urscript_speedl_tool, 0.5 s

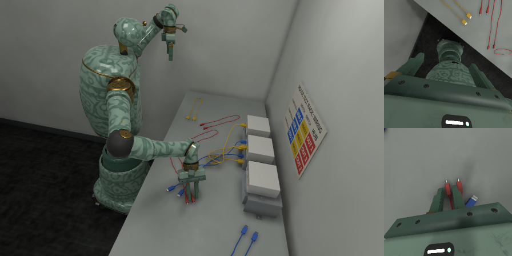R 60 776 540, 12 87 -48, -97 0 -25, 22. L -99 400 1209, 0 100 0, 18 0 -98, 110. Base. Camera 793, 4 60 80, 100 -7 0

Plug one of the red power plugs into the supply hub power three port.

speedl(in_tool([0.000, -0.001, 0.002, 0.00, 0.00, 0.00]), a=5) # right
rq_move(255) # right
speedl(in_tool([0.000, 0.000, 0.000, 0.00, 0.00, 0.00]), a=5) # left
rq_move(0) # left
set_base([0.000, 0.000, 0.000])
